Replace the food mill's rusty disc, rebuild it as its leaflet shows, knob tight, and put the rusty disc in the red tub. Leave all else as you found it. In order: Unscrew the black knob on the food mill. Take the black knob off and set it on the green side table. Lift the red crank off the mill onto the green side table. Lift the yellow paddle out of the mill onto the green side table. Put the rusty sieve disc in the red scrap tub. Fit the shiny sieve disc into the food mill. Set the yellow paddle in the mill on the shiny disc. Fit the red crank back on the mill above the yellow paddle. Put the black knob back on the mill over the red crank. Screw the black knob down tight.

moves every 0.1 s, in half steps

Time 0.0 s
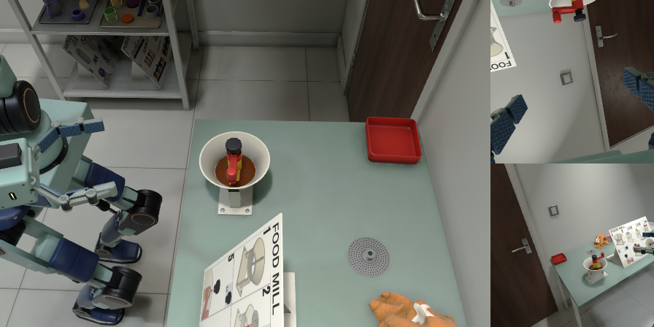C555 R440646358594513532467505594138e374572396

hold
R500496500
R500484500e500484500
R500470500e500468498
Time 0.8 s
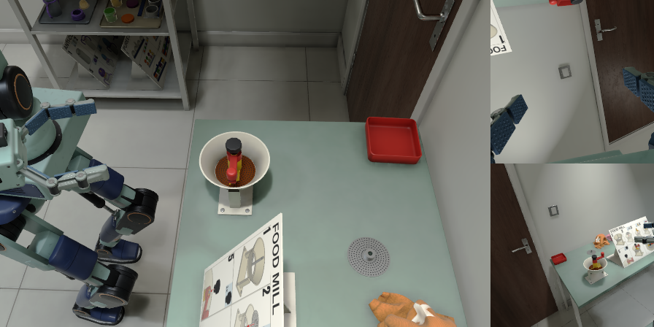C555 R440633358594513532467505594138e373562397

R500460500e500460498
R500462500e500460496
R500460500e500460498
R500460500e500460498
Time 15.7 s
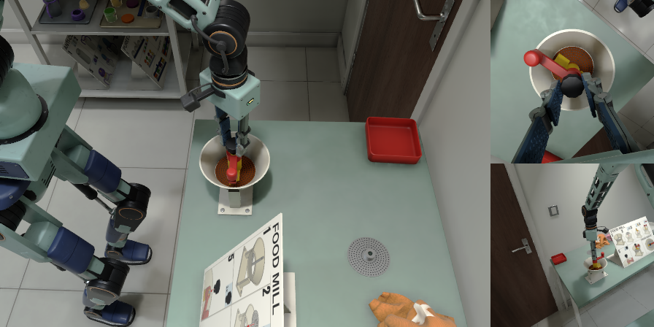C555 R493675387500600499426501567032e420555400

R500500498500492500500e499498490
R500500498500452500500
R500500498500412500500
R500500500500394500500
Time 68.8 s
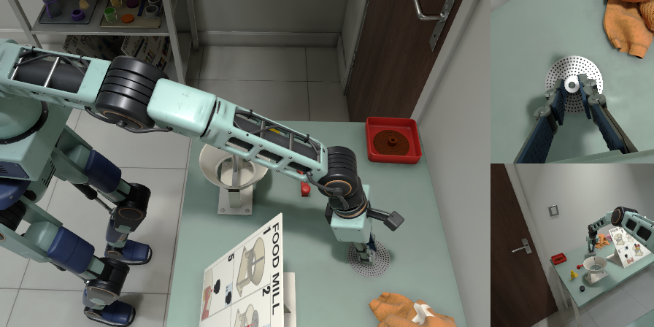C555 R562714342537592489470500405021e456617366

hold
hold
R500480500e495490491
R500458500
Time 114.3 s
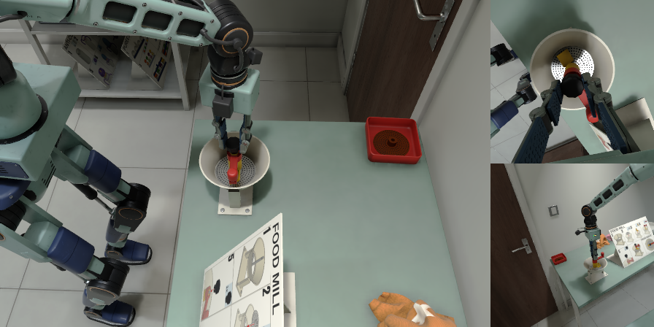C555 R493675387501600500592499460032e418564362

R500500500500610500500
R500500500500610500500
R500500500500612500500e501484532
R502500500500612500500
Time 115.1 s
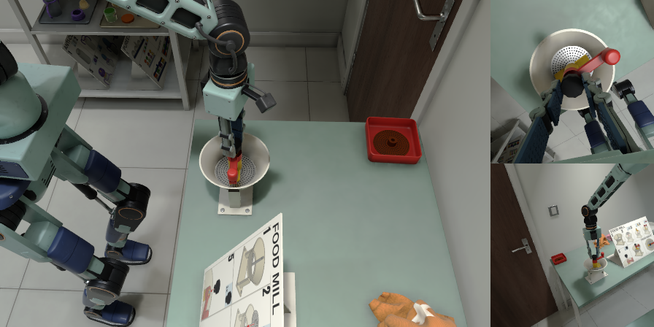C555 R493675387501600500451500413032e418557378

R500500500500610500500
R500500498500610500500
R500500498500610500500
R500500498500610500500
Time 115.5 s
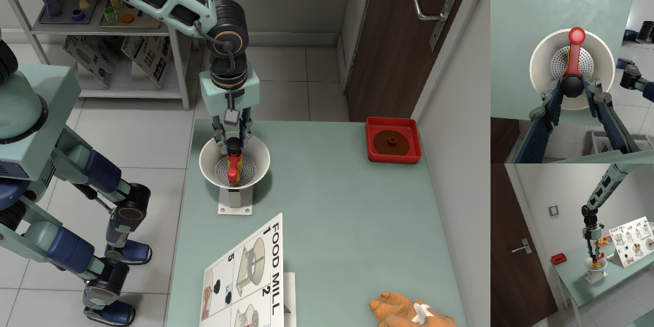C555 R493675387501600500402501479032e419556384

R500500498500608500500
R500500498500610500500e502496520
R500500498500602502500
R500500498500566502500
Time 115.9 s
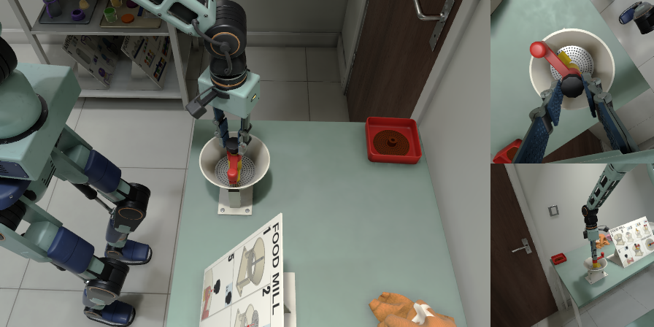C555 R493675387501600500417501556032e419555389

hold
hold
hold
R500500498500500500514
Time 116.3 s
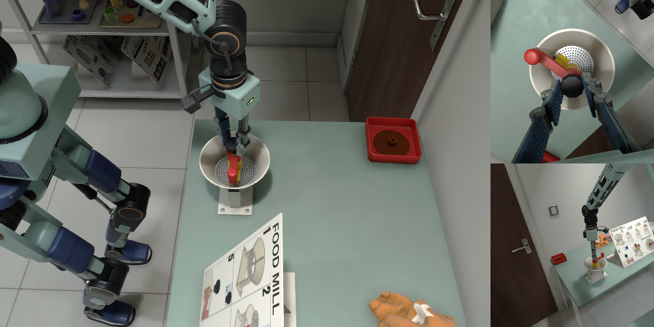C555 R493675387501600500423501564032e419555390

hold
R500498500
hold
R500500502500474500500
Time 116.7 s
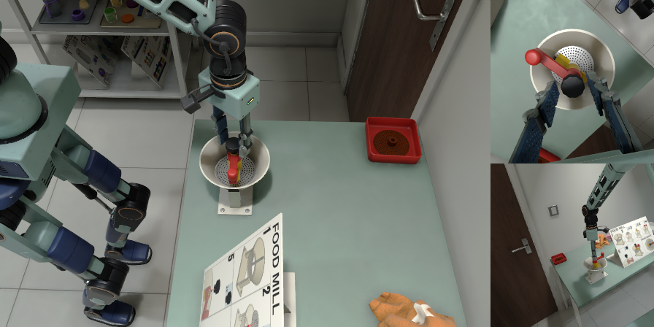C555 R493675387501600500421501562046e419554390

R500500500500430500500
R500502500500400500500
R500500500500390500500e499506472
R500500500500390500500
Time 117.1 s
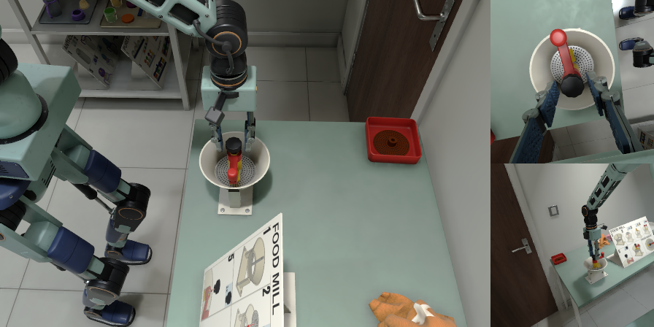C555 R493675387501600500400501493046e419555385

R500500500500390500500
R500500500500390500500
R500500500500388500500e499508466
R502500500500390500500
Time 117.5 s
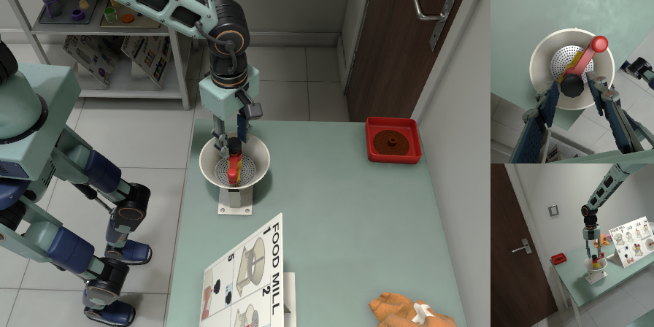C555 R493675387501600500438500421046e419557379

R502500500500390500500
R500500500500390500500
R498500500500388500500e497514464
R500500500500388500500
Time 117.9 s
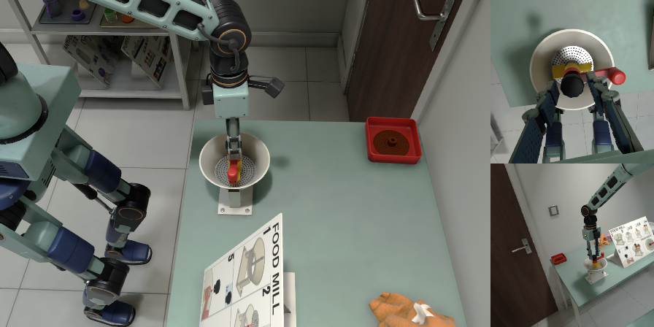C555 R493675387501600499517499401046e418559372

R500502500500392500500
R500502500500390500500
R500502500500390500500e502522458
R500500500500390500500
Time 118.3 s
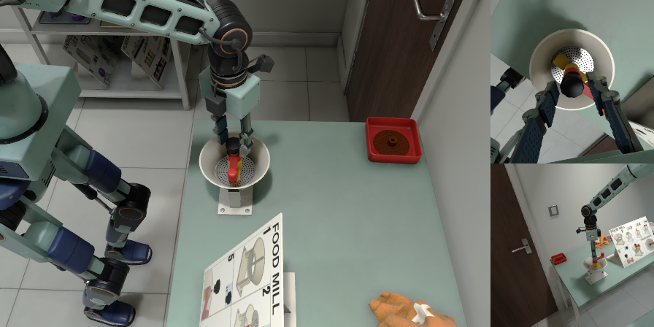C555 R493675387501600499585499447046e418563364

R500500500500390500500
R500500502500390502500
R500500502500392502500
R500500500500392500500e502532458
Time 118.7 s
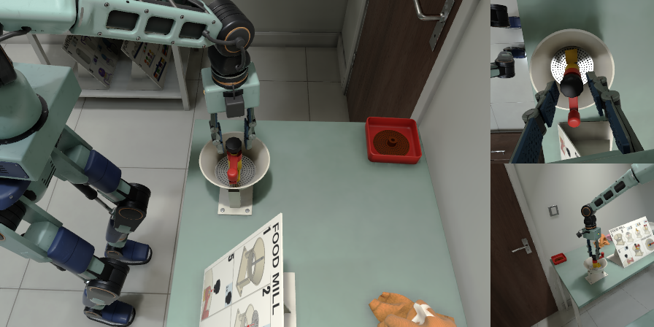C555 R493675387501600499596500527046e419568356

R498500500500392500500
R500500498500390500500
R500502500500388500500
R500502500500416500500
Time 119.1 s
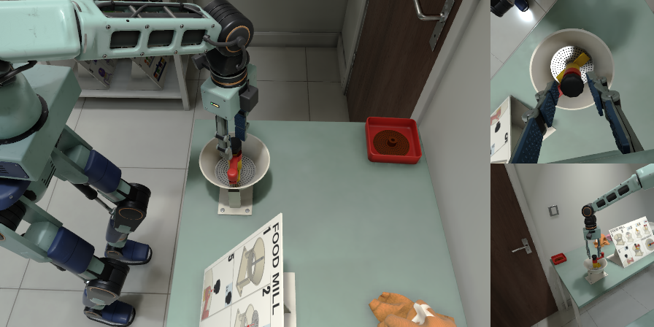C555 R493675387501600499547500588046e419575348

R500500500500460500500
hold
hold
R500500500500500500460
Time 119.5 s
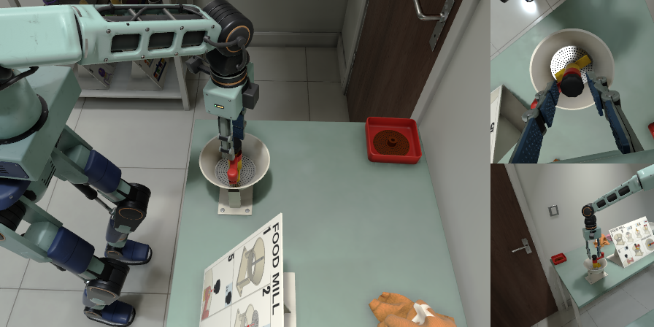C555 R493675387501600499538500592046e419577347

R500500500500500500460
R500500500500500500460
R500500500500502500463
hold
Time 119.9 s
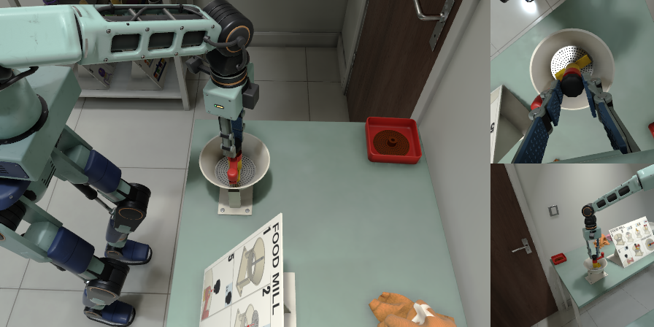C555 R493675387501600499538500592032e419577347

hold
R500500500500524500500e502498502
R500500500500568500500
R500500500500600500500
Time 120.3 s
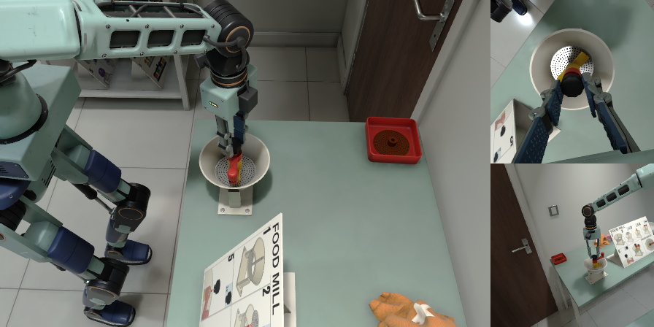C555 R493675387501600499567500574032e419575348

R500500500500608500500
R500500500500610500500e497472534
R500500500500612500500
R500500500500610500500
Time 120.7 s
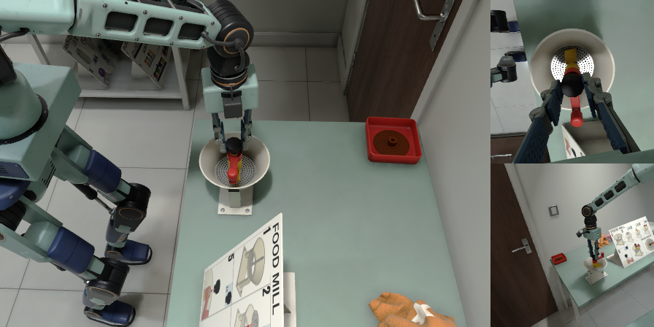C555 R493675387501600500600499500032e419568356

R500500500500610500500
R500500500500608500500e501478536
R502500500500610500500
R502500500500610500500
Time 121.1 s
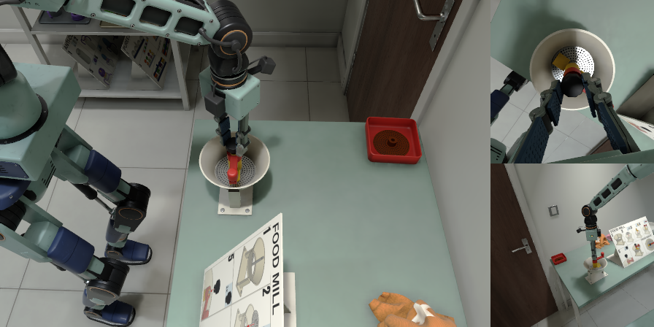C555 R493675387501600500568499426032e418562365

R502500500498610500500
R502500500500610500500e501486534
R502500500500610500500
R502500500500610500500
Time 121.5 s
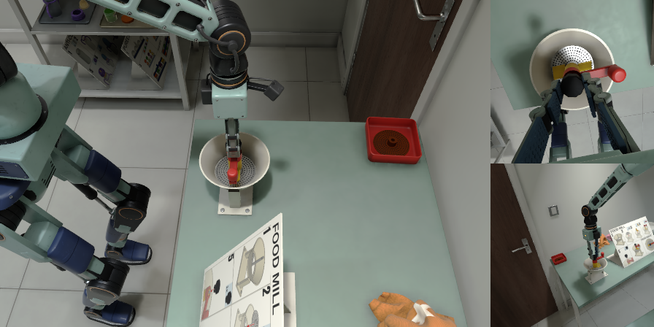C555 R493675387501600500491500400032e418559373

R502500500500612500500
R502500500500610500500e501492528
R502500500500610500500
R500500498500610500500
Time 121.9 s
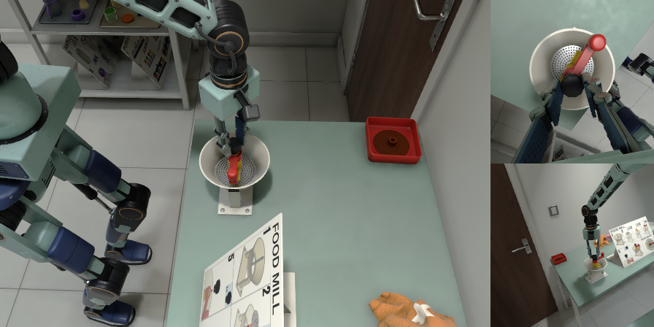C555 R493675387501600500419501441032e419557380

R500500498500610500500
R500500498500608500500
R500500498500612502500e504496522
R500500498498612502500
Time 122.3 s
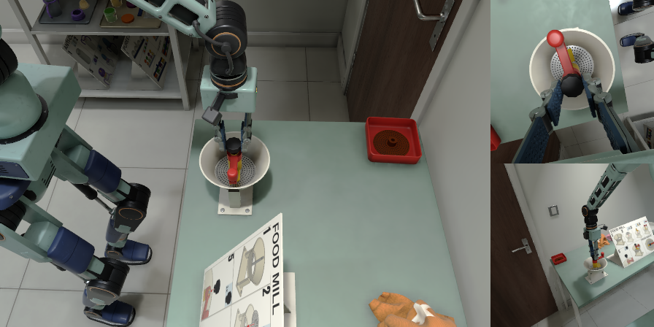C555 R493675387501600500402501519032e419555386

R500500498498610502500
R500500498500584502500
R500500498500542500500
hold
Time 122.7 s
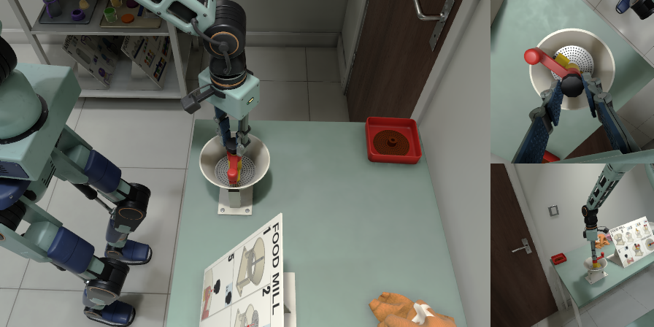C555 R493675387501600500423501564032e419555390

hold
R500500498500498502514
hold
hold
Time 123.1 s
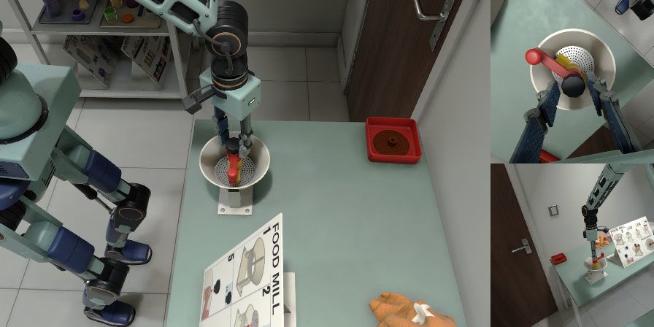C555 R493675387501600500423501563046e419555390

R498500502500500500500
R498500502500492500500
R500500500500454500500
R500500500500412500500e498504474
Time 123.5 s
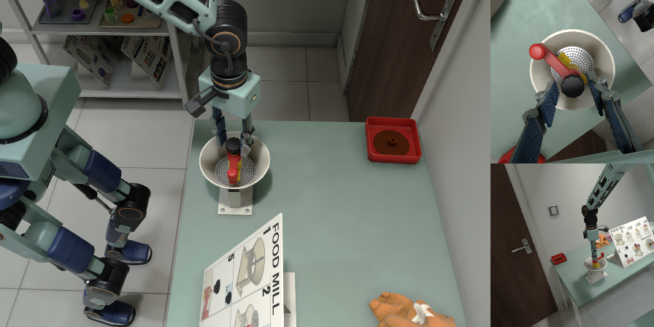C555 R493675387501600499410501543046e419555389

R500502500500394500500
R500500500500392500500
R500500502500388500500
R500500500500388500500
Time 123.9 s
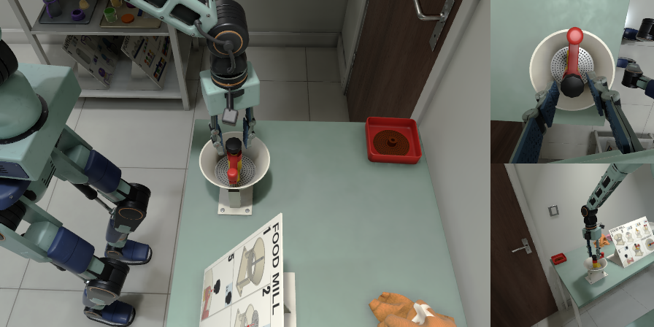C555 R493675387501600499407500463046e419556384

R500500500502390500500e499508466
R502500500502390500500
R502500500500390500500
R500500500500392500500
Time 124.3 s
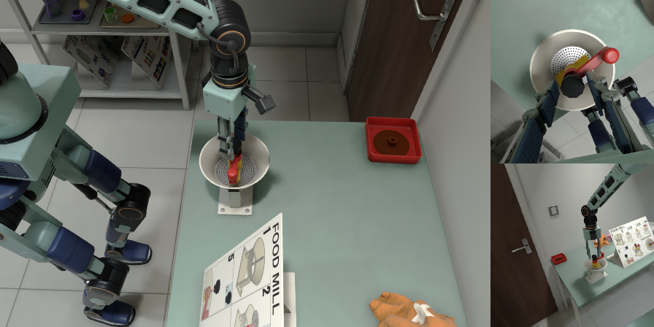C555 R493675387501600499465500406046e419557377

R498500500500388500500e499512462
R500500500500390500500
R500502500500392500500
R500502500500388500500
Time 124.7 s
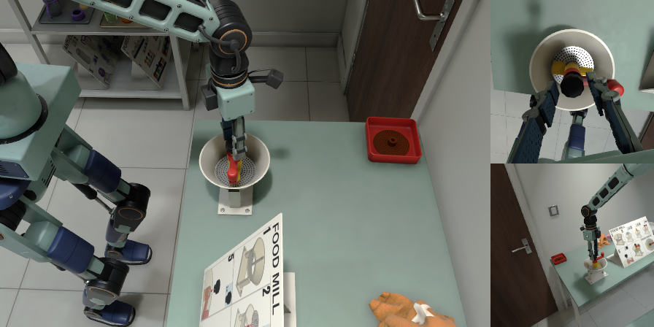C555 R493675387501600499546499411046e418560369

R500500500500388500500e500522460
R500500500500390500500
R500500500500388500500
R500500500500392500500
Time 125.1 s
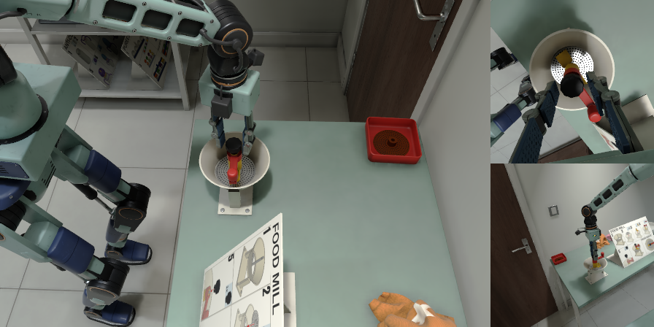C555 R493675387501600499597499475046e418564361

R500500500500390502500e504530458
R500502500500388502500
R500502500500390500500
R500500500500390500500
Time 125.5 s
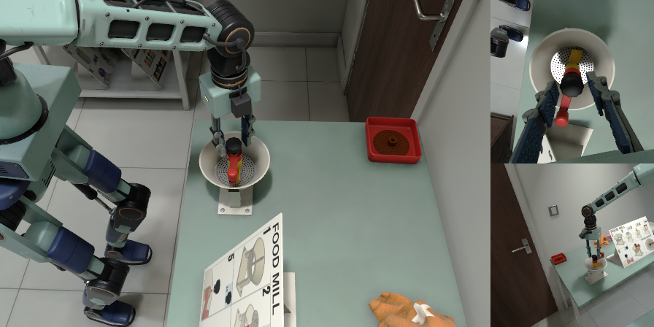C555 R493675387501600499584500555046e419571353

R500500500500390500500e503536462
R500500500500396500500
R498500500500438500500
R500500502500478500500
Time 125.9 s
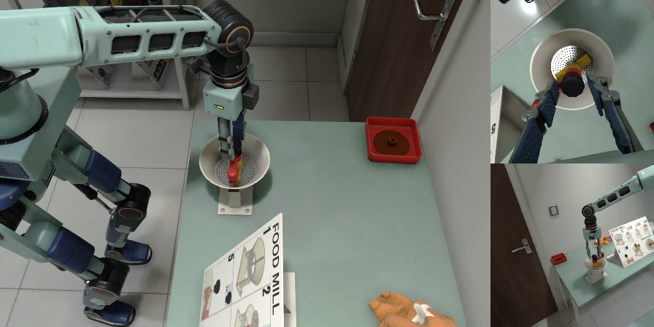C555 R493675387501600499538500592046e419577346

hold
R500500500500500500460
R500500500500500500460
R500500500500502500460
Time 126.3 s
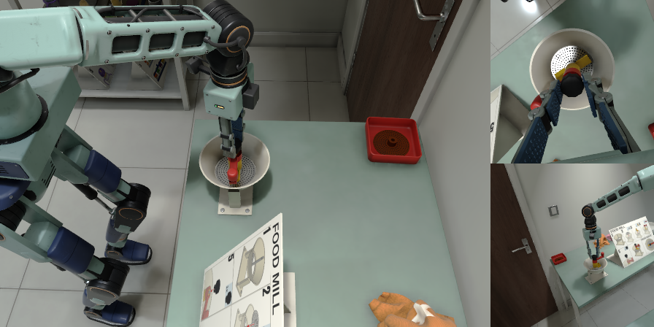C555 R493675387501600499538500593033e420577346

R500500500500502500466
hold
hold
R500500500500506500500
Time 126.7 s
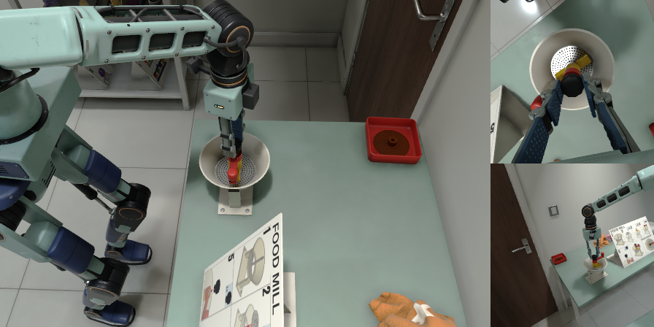C555 R493675387501600499539500592032e420577346

R500500500500544500500
R500500500500584500500e498476522
R500500500500602500500
R500500500500604500500
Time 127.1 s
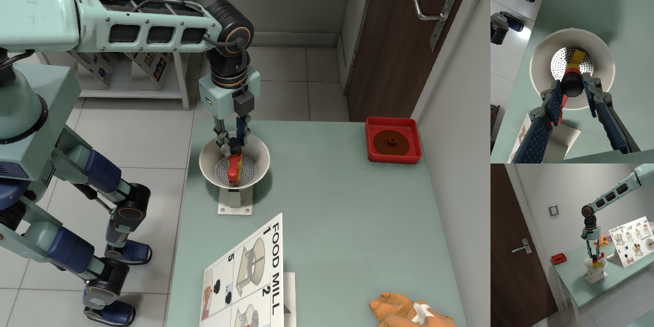C555 R493675387501600499585500552032e419573351

R500500500500604500500
R500502500500604500500e497474534
R500502500500606500500
R500502500500606500500
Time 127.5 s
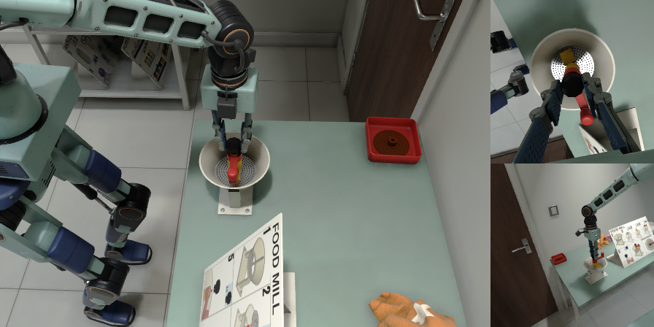C555 R493675387501600500597499476032e419566359

R500502500500604500500e499478534
R502502500500606500500
R502500500498606500500
R502500500498606500500
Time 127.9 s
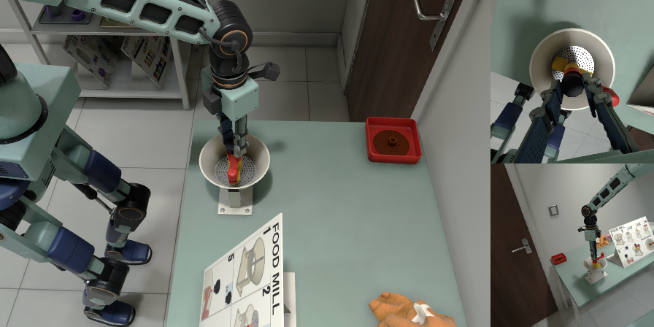C555 R493675387500600500551500414032e419561367

R502500500500606500500e499486530
R502500500498606500500
R502500500498606500500
R502500500498606500500
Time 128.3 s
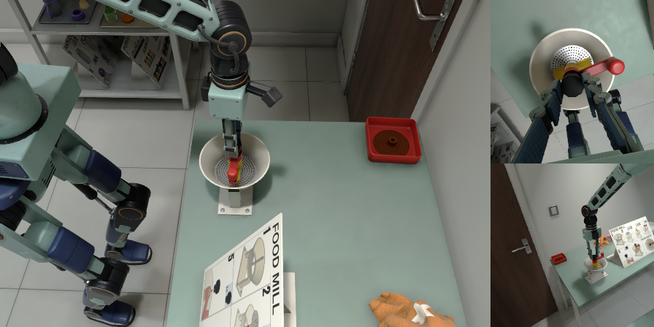C555 R493675387500600500473500404032e419558374

R502500500498602500500
R502500498498602500500e500492524
R500500498498606500500
R500500498498604500500
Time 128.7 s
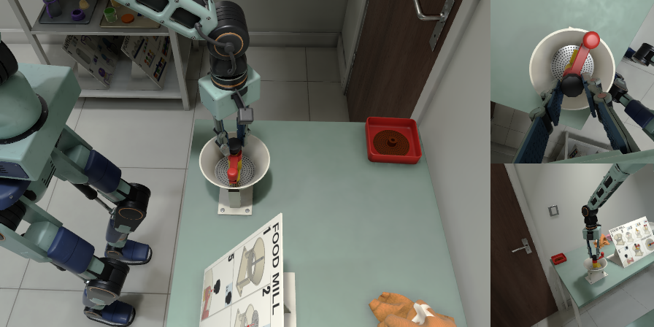C555 R493675387501600500413501451032e419557380

R500500498498604500500
R500500498498600500500
R500500498498584502500
R500500498500568502500
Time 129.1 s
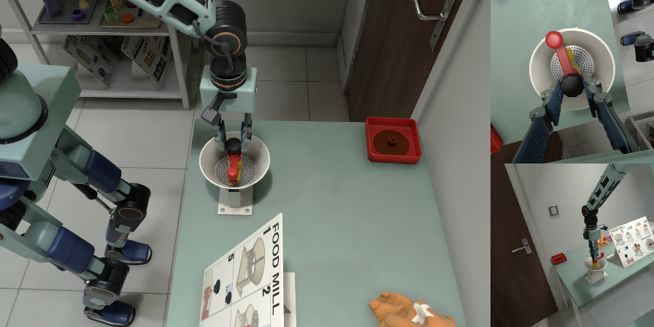C555 R493675387501600500401501517032e419555386

R500500498500558502500
R500500498500556502500e503500506
R500500498500556502500
R500500498500556500500
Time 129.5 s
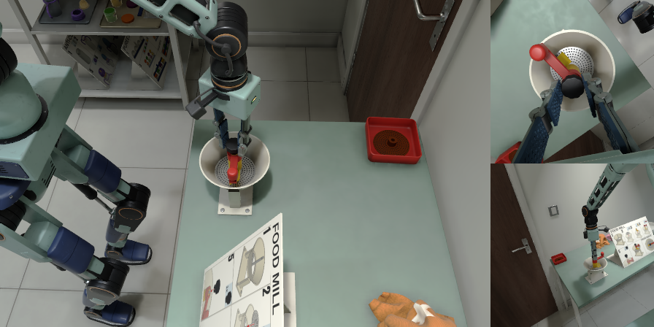C555 R492675387500600500416500554032e420555388

R500498502498538500500
hold
R504498502500504498500
hold
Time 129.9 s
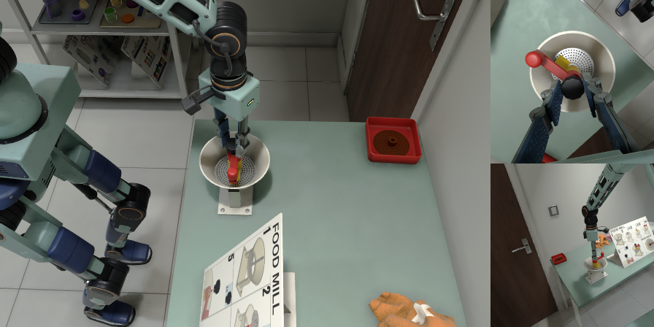C555 R492675387500600499422501563032e420555390

hold
R504498502500502498518
hold
hold
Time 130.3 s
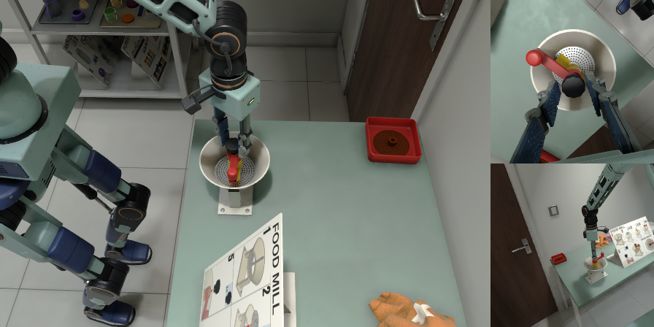C555 R493675387501600499423501563047e419555390

hold
R498498502
R498486502
R500470500500500500503
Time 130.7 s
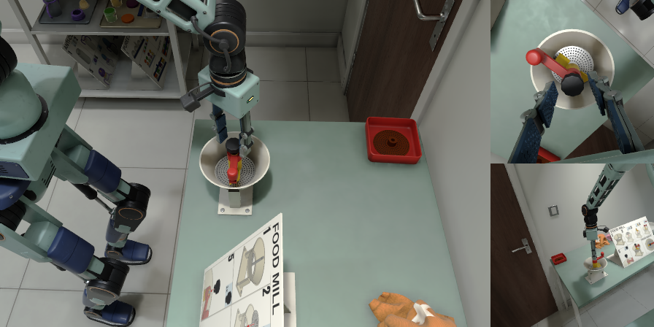C555 R493673387501600499423501564050e419554390

R502446500500500498500
R504428500501500494519
R510420499497500484500
R516424497496500474525
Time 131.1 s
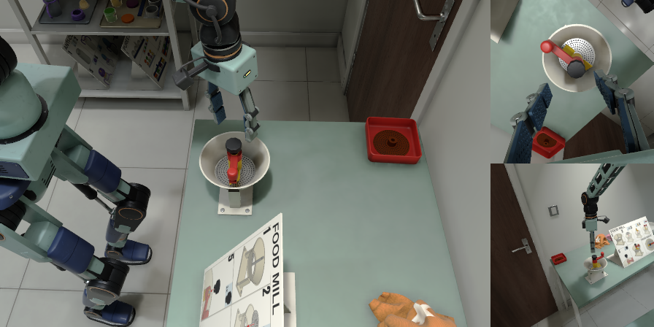C555 R494658387510599498423509564072e410550392

R518430498497500472500
R520436498497500472514
R516454497498500478500
R510472497499500486500
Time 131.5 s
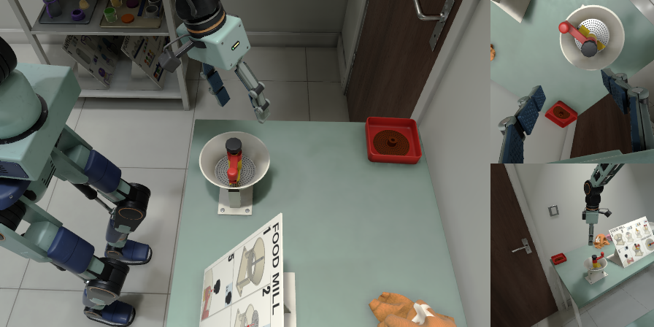C555 R498645386529596496426524563090e397545396

R506486499
R500496500500500498500
R500500500
hold
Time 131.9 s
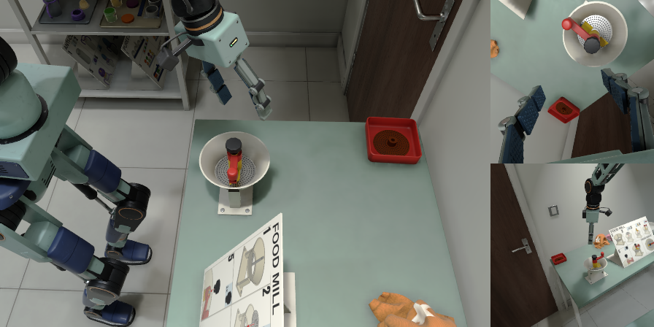C555 R498644386531595496427526563090e395544397

hold
hold
hold
hold
